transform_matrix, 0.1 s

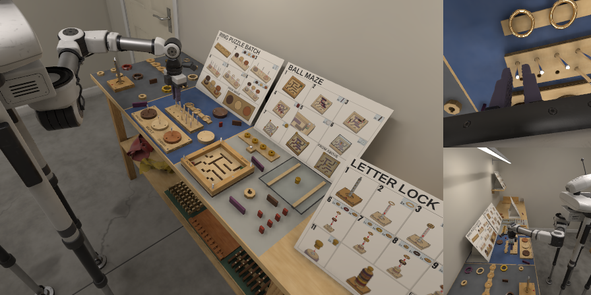R 702 133 64, -1 1 -100, 0 -100 -1, 16. Base. Camera 181 -800 696, 49 57 -66, 78 -63 4
matrix: 1.000 -0.004 -0.005 0.702 -0.004 -1.000 0.006 0.133 -0.005 -0.006 -1.000 0.064; gripper: 0.016
base: 0.000 0.000 0.000

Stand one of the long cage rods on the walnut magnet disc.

matrix: 1.000 -0.004 -0.002 0.702 -0.004 -1.000 0.006 0.133 -0.002 -0.006 -1.000 0.060
